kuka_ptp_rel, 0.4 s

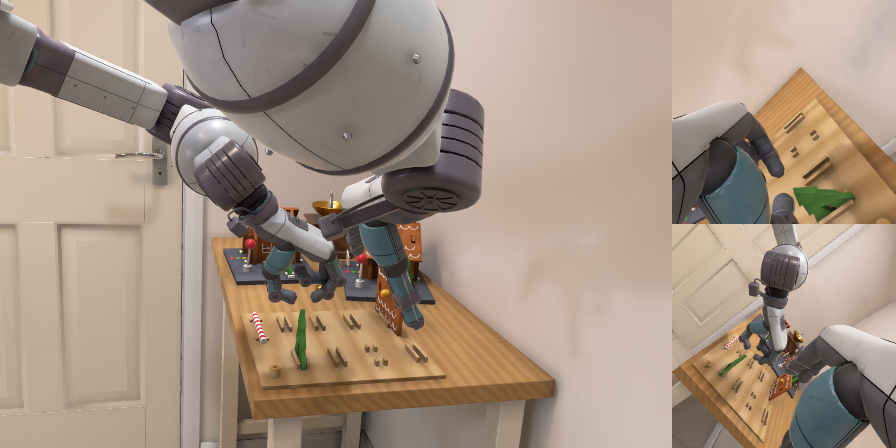R joints -38 114 36 108 -11 37 62, 635 -261 260, 33 34 -88, -12 94 32, 119, tips 21 -14 152, 30 130 154, 6 130 155. L joints 89 36 -94 121 25 -94 82, 616 51 115, 7 22 -97, -100 3 -6, 10, tips 24 -36 133, 26 -79 135, 8 -54 93. Torso joints 502. Base. Camera 371 -930 480, 28 93 -22, 96 -27 6

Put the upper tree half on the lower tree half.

R: PTP_REL {A1 -0.04, A2 -0.01, A3 0.02, A4 -0.05, A5 0.02, A6 0.05, A7 -0.04}
L: PTP_REL {A1 -0.15, A2 -0.13, A3 -0.05, A4 -0.21, A5 -0.16, A6 0.08, A7 0.01}
L: GRIP(10.0)
L: SET_index({index_x 0.0, index_y -2.2, index_z 0.6})
L: SET_middle({middle_x 0.9, middle_y 0.0, middle_z 1.0})
